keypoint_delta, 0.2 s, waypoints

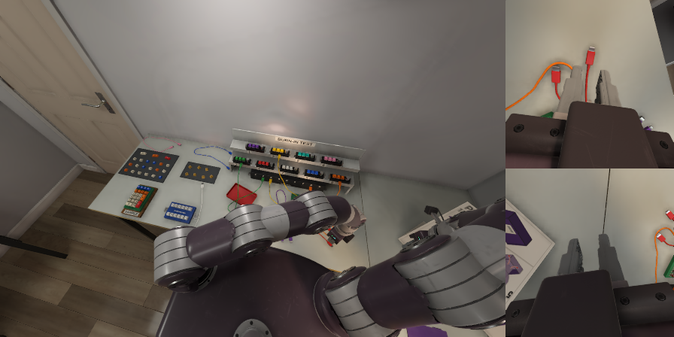R 556 695 155, 0 100 -2, -100 0 1, 23. L 350 833 228, 5 100 -5, -80 1 -60, 21. Base. Camera 905, 0 81 59, 100 0 0

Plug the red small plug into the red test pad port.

R500500500499500501499500501 L499535501501501501501501501 B500500500
